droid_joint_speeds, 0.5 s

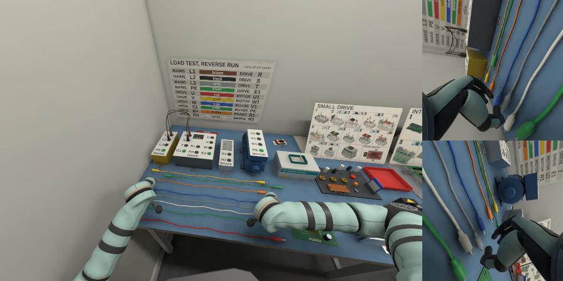R joints 36 60 -68 131 64 -140 132, 346 -300 30, -12 -49 -86, 97 -24 0, 10, tips 15 23 90, 15 55 92, 6 37 62. L joints 16 16 -20 112 15 -99 32, 478 226 30, 12 49 -86, -97 23 0, 10, tips 15 -24 91, 14 -56 92, 5 -37 63. Torso joints 267. Base. Head -7 36. Camera 133 -12 602, 74 -10 -66, -12 -99 1

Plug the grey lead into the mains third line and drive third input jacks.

[-0.03, -0.07, -0.09, -0.17, -0.23, 0.20, -0.08, 0.88, 0.000, 0.000, 0.000, 0.000, 0.000, 0.000, 0.000, 0.000, 0.000, -0.03, 0.06, -0.08, -0.14, -0.09, 0.23, 0.01, 0.88, 0.000, 0.000, 0.000, 0.000, 0.000, 0.000, 0.000, 0.000, 0.000, 0.000, 0.000, 0.000, 0.000, 0.00, 0.00]
